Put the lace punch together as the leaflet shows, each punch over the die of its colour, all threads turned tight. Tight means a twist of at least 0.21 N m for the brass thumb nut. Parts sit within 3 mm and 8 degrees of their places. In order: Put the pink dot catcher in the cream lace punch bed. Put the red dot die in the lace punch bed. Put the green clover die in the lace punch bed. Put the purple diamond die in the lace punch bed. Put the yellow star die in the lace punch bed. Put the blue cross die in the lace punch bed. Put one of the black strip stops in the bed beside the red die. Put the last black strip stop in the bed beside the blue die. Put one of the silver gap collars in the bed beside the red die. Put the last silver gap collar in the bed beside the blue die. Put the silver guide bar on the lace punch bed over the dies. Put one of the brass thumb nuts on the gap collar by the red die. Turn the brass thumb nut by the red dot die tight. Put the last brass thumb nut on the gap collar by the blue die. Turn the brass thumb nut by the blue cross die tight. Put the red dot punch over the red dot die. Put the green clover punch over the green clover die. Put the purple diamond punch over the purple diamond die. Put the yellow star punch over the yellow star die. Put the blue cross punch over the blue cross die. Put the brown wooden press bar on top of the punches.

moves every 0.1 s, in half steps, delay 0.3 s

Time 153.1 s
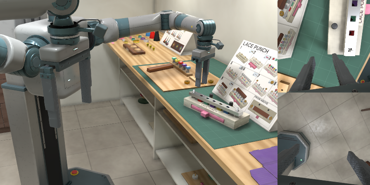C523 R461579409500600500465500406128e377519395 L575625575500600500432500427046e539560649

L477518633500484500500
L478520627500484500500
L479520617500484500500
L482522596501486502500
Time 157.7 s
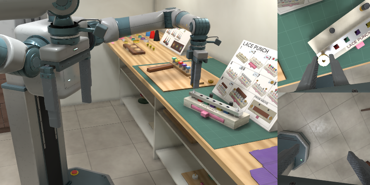C523 R461579409500600500465500406128e377519395 L565621556500600500516500401029e544556638

hold
L499500503498500501500
L499504503
L499512503
L499518503
L499522503
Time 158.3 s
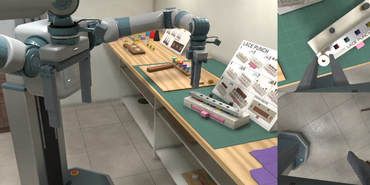C523 R461579409500600500465500406128e377519395 L565621556500600500516500401029e544556639

L498522501
hold
hold
L499500503
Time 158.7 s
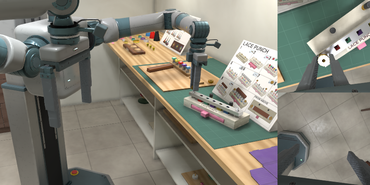C523 R461579409500600500465500406128e377519395 L565624557499600500516500401029e544558639

hold
hold
L501498502500546500500
L501498502500590500500
L501500502500624500500
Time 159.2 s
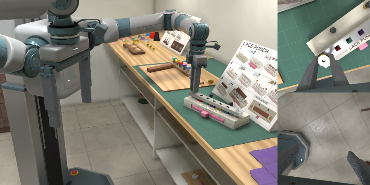C523 R461579409500600500465500406128e377519395 L565626557500600500516500401029e544559639

L501500502499632498500e500502500
L501500502499636498500
L501500502497636499500
L500500500498636501500
